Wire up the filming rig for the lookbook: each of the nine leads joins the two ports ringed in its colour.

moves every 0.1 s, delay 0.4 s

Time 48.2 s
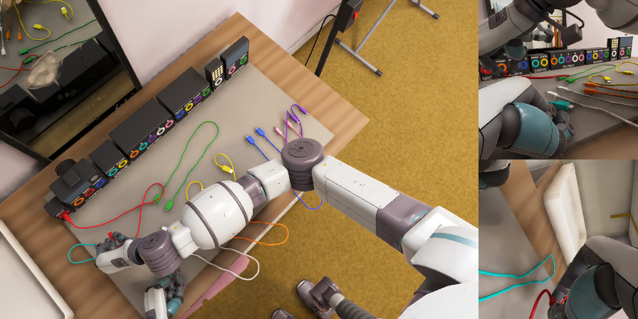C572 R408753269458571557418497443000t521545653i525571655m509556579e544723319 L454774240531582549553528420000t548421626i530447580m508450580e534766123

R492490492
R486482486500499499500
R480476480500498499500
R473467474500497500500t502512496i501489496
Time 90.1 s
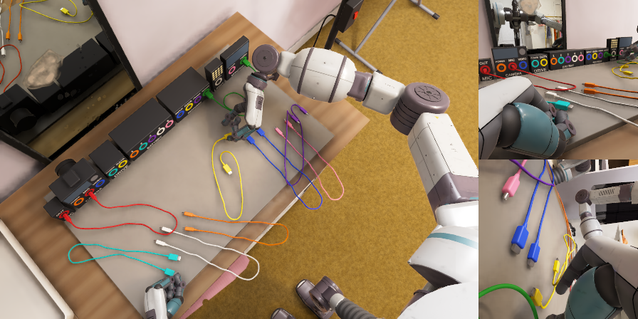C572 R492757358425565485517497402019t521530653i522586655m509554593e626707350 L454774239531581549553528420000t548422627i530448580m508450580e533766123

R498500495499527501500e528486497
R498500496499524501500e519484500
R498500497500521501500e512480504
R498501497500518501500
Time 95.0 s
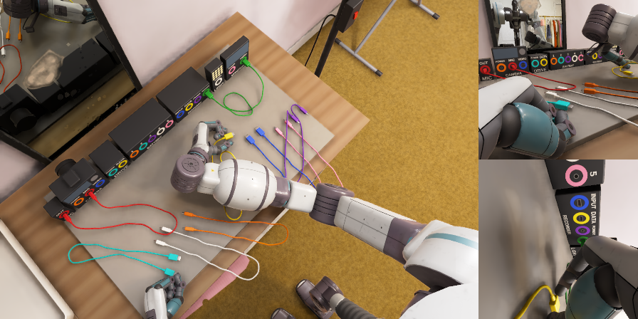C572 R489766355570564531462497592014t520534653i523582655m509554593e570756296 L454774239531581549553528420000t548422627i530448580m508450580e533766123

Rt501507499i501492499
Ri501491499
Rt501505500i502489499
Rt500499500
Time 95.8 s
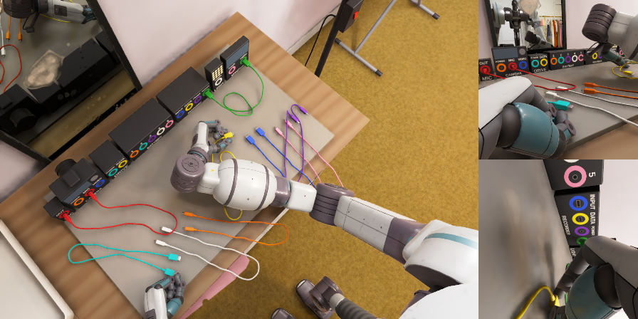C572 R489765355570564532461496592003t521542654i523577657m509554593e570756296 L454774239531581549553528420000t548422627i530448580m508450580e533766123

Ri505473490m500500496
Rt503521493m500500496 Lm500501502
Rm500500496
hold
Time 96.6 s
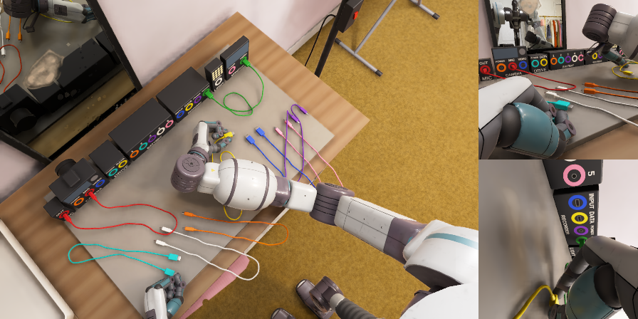C572 R489765355570564532462496592000t521545652i525576656m509555584e570756297 L454774239531581549553528420000t548422627i530448580m508450580e533766123

R498499499m500501498e500498504
R498492499
R499484500t504520493i503474490
R499479501t504513496i501482494m500501499
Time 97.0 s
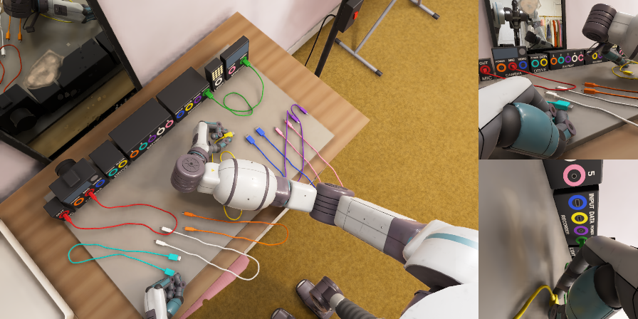C572 R489765355570564532462496592000t521545652i525576656m509555580e570756297 L454774239531582549553528420000t548422627i530448580m508450580e533766123

R498479500499499500500t503509498i500486496e494497501
R497481498499498500500e494499499
R493484495500493499500t502510497i501487496e499500500
R489485492500487499500t502512497
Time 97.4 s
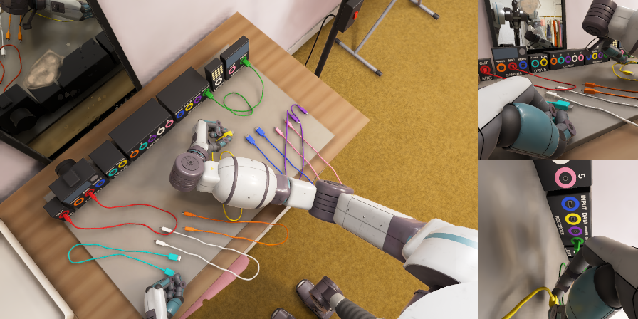C572 R489759355570564532461497592001t521544653i526575656m509556579e569754299 L454774239531581549553528420000t548422627i530448580m508450580e533766123

R485486487500481499500
R482486483500476500500t502513496m500500501
R480485481500472500500t502516495i502485495
R479484480500470500500t503518494i503482494e520501510
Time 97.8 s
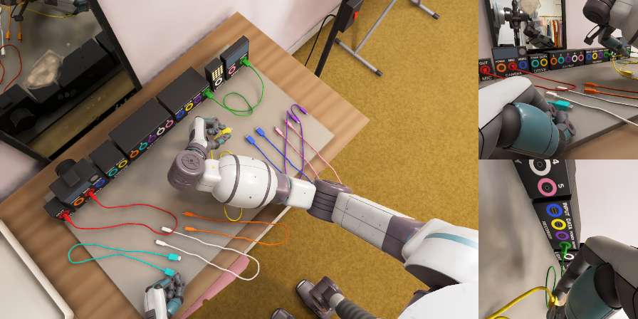C572 R486751353566564538452497588003t522542653i524574656m509556578e568754299 L454774239531581549553528420000t548422627i530448580m508450580e533766123

R478487481500470500500t503520494i504479493e520499513
R477491481499470500500t503522492i504477491
R476495480499469500500t503524491i504475490
R474497479499469500500
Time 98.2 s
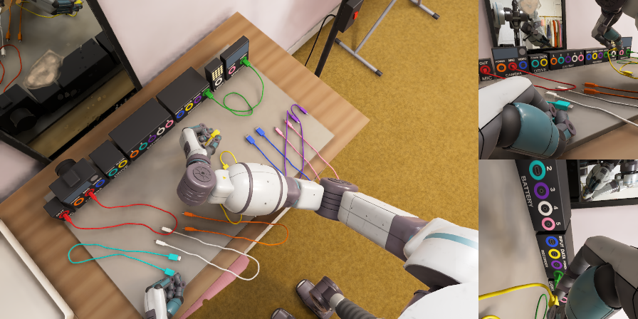C572 R477744346546564562421497562003t522542653i524574656m509556579e575755302 L454774239531581549553528420000t548422627i530448580m508450580e533766123

R473500479499469500500t503523492
R472501480499469500500e518491520
R470502478499470501500e514488522
R467502477499470501500e508486522
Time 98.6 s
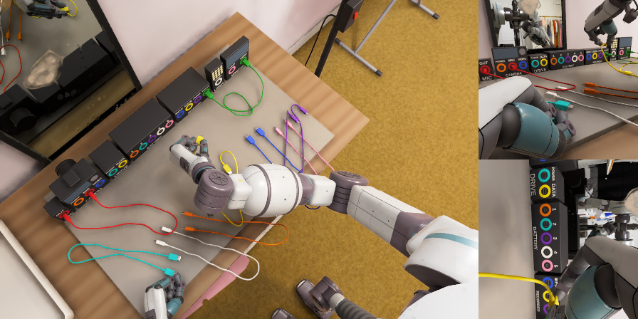C572 R466740338515564575402498521002t522543653i524574656m509556579e583754307 L454774239531581549553528420000t548422627i530448580m508450580e533766123

R463504476499469500500
R460506475499470500500
R457512473499472500500
R455518472498473500500
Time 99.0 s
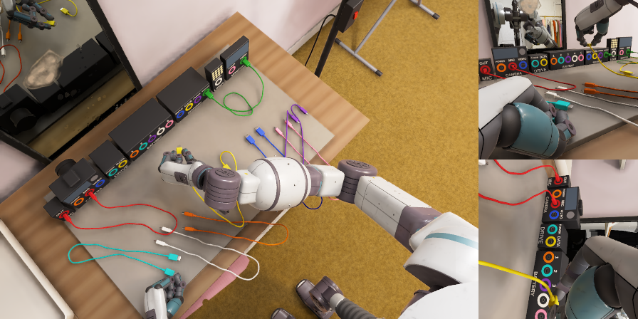C572 R452740328481564575403498477002t522543653i524574656m509556579e587750315 L454774239531581549553528420000t548422627i530448580m508450580e533766123

R457521481498479500500
R462522495499486500500
R470522506499492500500
R478520514
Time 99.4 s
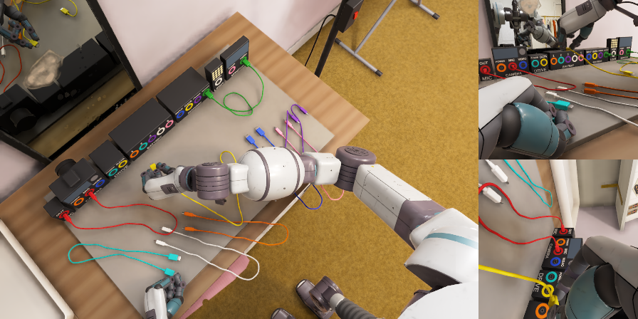C572 R433745315453564561420498440002t522543653i524574656m509556579e582742322 L454774239531581549553528420000t548422627i530448580m508450580e533766123

R485518514
R489515510
R494510505t504522492i504477491
Rt503515496i503484495m500500499
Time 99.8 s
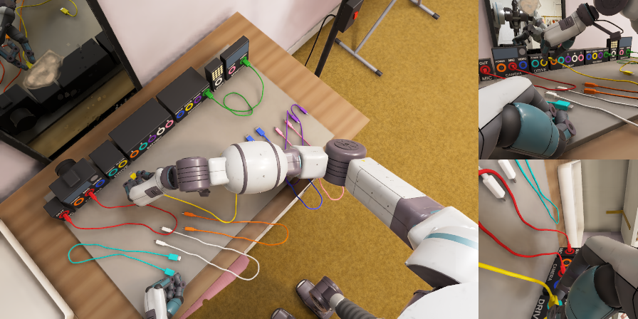C572 R420753316445564554429498430002t522543653i524574656m509556579e575738324 L454774239531582549553528420000t548422627i530448580m508450580e533766123

Rt502510497i501488496
Rt502511497
Rt502513496i501487496
R496501503500500502500t503518494i503483494m500500501
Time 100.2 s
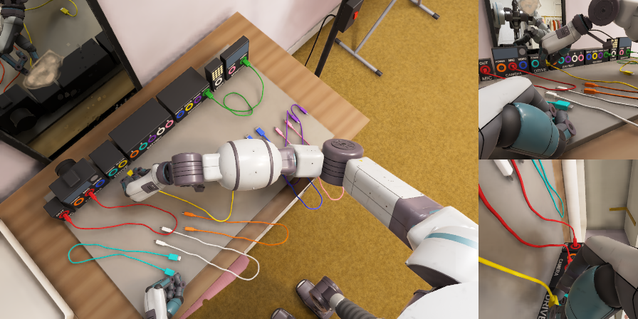C572 R418757318445564553429498430002t522543653i525574656m509556579e574738324 L454774239531581549553528420000t548422627i530448580m508450580e533766123

R494501506500502503500i503482494
R493501508499503504500t502518494
R492500507499503504500
R493501507
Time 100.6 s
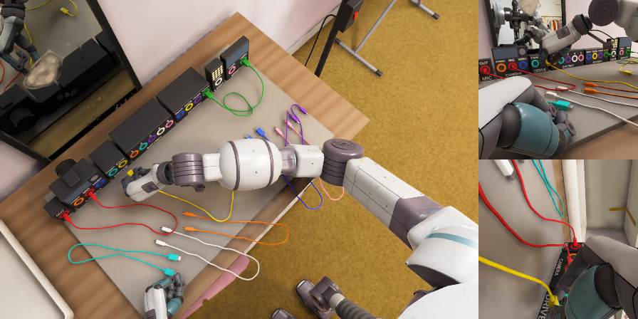C572 R417757319444564553429497430003t522542653i524574656m509556578e574738324 L454774239531581549553528420000t548422627i530448580m508450580e533766123

R494501506
R495501505
R494501504
R494502505
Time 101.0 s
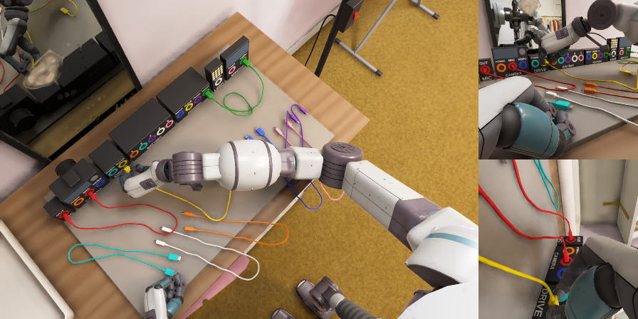C572 R415756322443562555427493433002t522542653i524574656m509556579e573739322 L454774239531581549553528420000t548422627i530448580m508450580e533766123

R494503507t502519494i503480494
R493503509t503523492i504476491
R493503510t503526490i505472489
R494503508t504530488i506469487 Lm500502502
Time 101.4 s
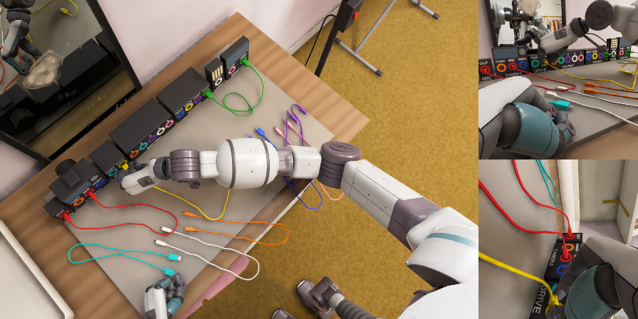C572 R413756324443562555427492433002t522543653i524574656m509556579e572738323 L454774239531581549553528420000t548422627i530448580m508450580e533766123

Rt503533486i506467485
R495504507501501500500t503535484i507462481
hold
Ri507463482
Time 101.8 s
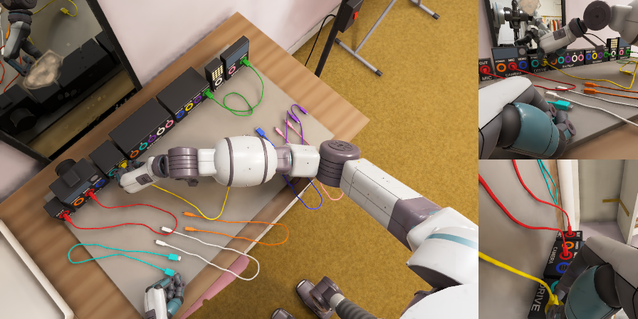C572 R412756325443562554427492432002t523543653i524574656m509556579e571737323 L454774239531582549553528420000t548422627i530448580m508450580e533766123

Rt503531488i506468486
R496503505t501513496i502486495 Lm500501501
R498502502t500499500i500501500
R498502501
hold
R501498498t500499500i500500499
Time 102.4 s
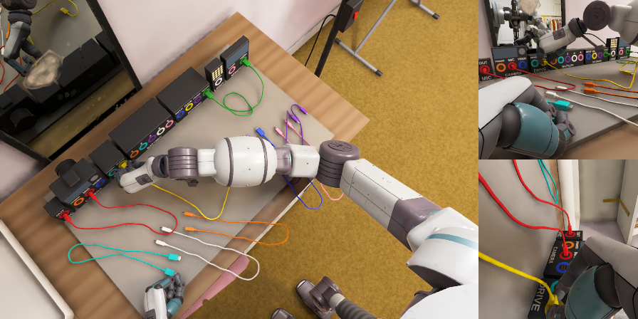C572 R412756325443561555427493432002t523542653i524573655m509556579e571737323 L454774239531582549553528420000t548422627i530448580m508450580e533766123

R505492494t500498500i500501500
R509486490t500494500i499506500m500500502
R513482487t499494500i499507500m500498505
R520479487498500498500t499496500i499505499m500498509
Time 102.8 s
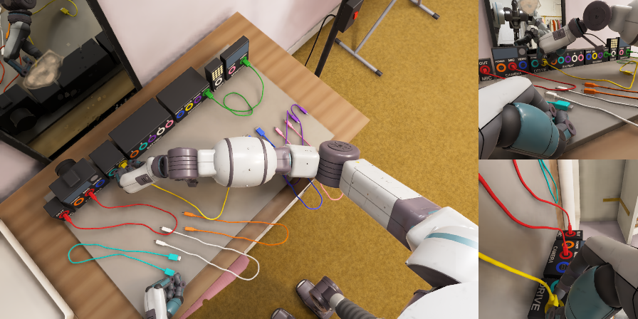C572 R412756325444561555426493433005t523540653i524576656m509556579e571738323 L454774240531581549553528420000t548422627i530448580m508451580e533766123

R529479490496500495500m500499505
R542485500492501490500m500500503
R554493509487501485500m500500503
R560497515484501483500 Lm500500502
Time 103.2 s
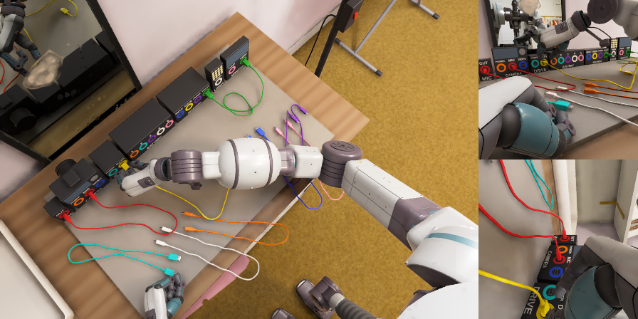C572 R417749320444561555426493433013t522535653i523581655m509555582e575738324 L454774240531581549553528420000t548422627i530448580m508451580e533766123

R561498517482501482500
R560499517482502483500m500500503
R560501517482502484500
R558508516482502484500m500500503
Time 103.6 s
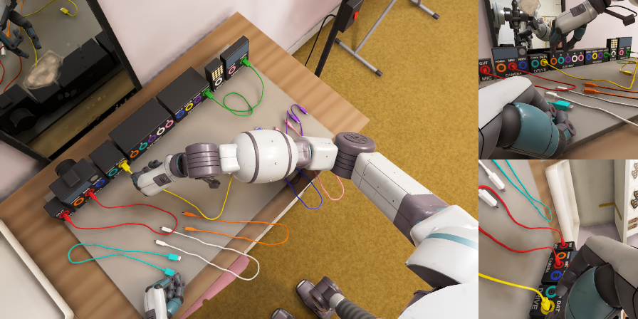C572 R438744320455576546425495434014t522534653i523583654m509554588e588733333 L454774240531581549553528420000t548422627i530448580m508451580e533766123

R554515517482502485500
R545521514485501487500
R537522511488501490500
R526518508491501492500 Lm500501502
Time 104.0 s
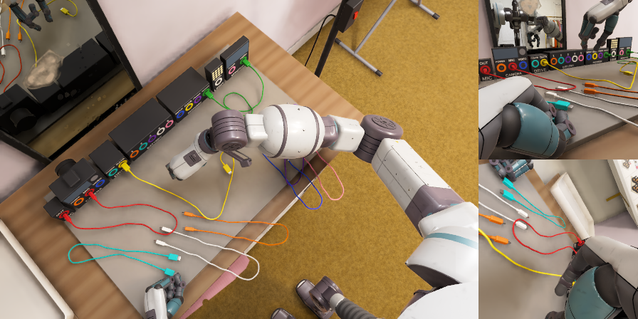C572 R465744326475593525422496437014t522534653i523583654m509554591e605726340 L454774239531581549553528420000t548422627i530448580m508450580e533766123

R517513506494501494500
R507508503497500497500
hold
hold
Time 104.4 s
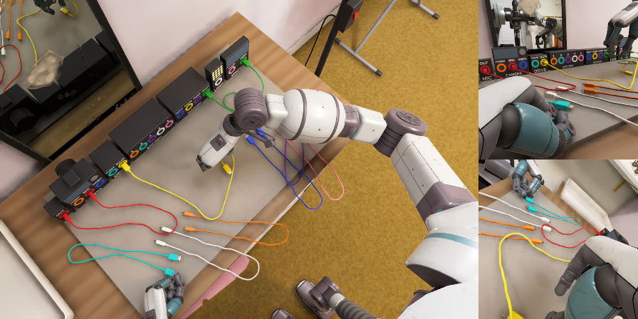C572 R485752330490599506421496439014t522534653i523583654m509554592e617725341 L454774239531581549553528420000t548422627i530448580m508450580e533766123

hold
R501505498t500499500i500501500
R503509495500500499500
R503513494
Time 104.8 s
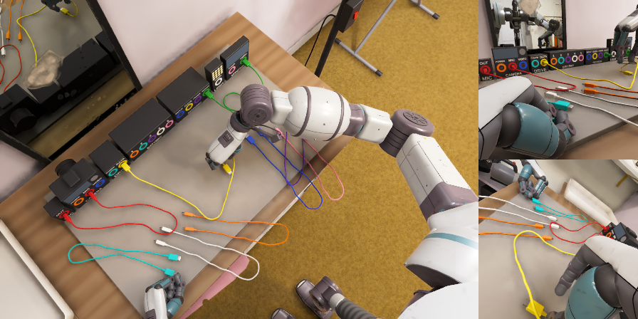C572 R488755331494600502420496439014t522534653i523583654m509554592e618725341 L454774239531581549553528420000t548422627i530448580m508450580e533766123

R502514494500501499500
R501515496t500499500
R500514499
R499513500
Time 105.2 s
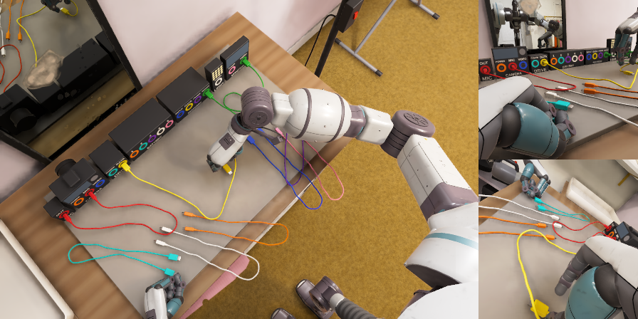C572 R489758329495600502420497439015t522533653i523583654m509554593e619726340 L454774239531581549553528420000t548422627i530448580m508450580e533766123

R499511500
R499506500
hold
hold
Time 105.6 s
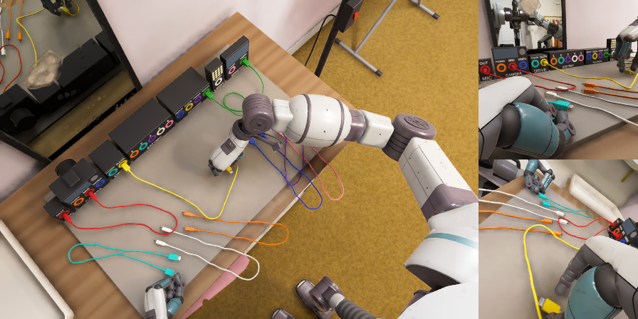C572 R490764328495600502420497440016t522533653i523583654m509554593e621728338 L454774239531581549553528420000t548422627i530448580m508450580e533766123

R498502502t500500501
R497502503t500504500i500497500 Lm500502502
hold
R498502501t498505500i500496500
Ri500496500 Lm500501502
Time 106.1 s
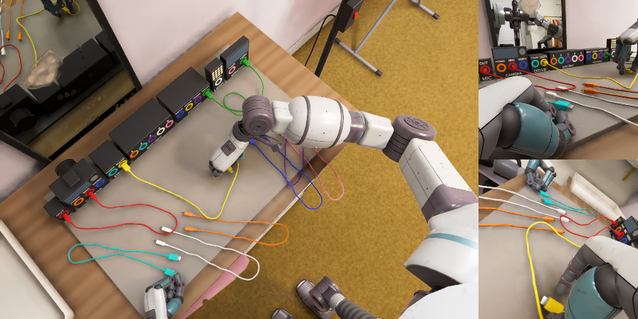C572 R490764328495600503420498440015t521533653i523583654m509554593e621728338 L454774239531581549553528420000t548422627i530448580m508450580e533766123

Rt498505500
Rt498506499i500496500
Rt499507499i501496500
Ri500496500
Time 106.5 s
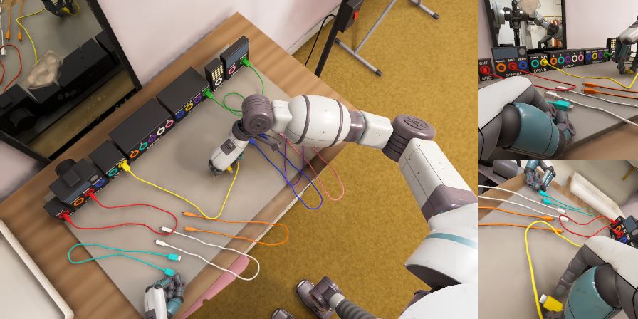C572 R490764328496600502420498440012t523535654i523580655m509554593e620728338 L454774239531582549553528420000t548422627i530448580m508451580e533766123

R498501500t499505500i500496501
R498496500t500503499i500498499
R498490500t501511497i502490497m500500498
R499487501499502500500t502519495i503482494m500499496
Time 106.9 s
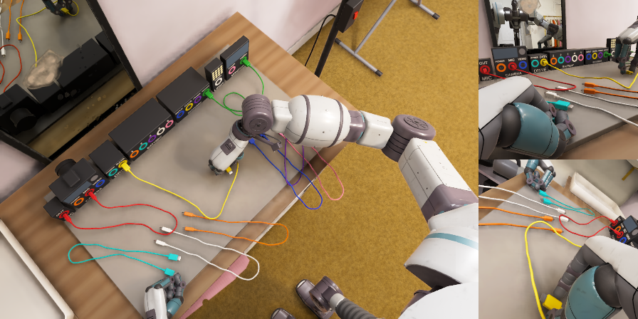C572 R490764329495600503420498440006t522539654i524576655m509554593e620728338 L454774239531582549553528420000t548422627i530448580m508451580e533766123

R499488502499505500500t502521494i503481494
R498492504500511500500m500500496 Lm500500502
R497496505500517500500m500500496
R497498506500523500500m500500496
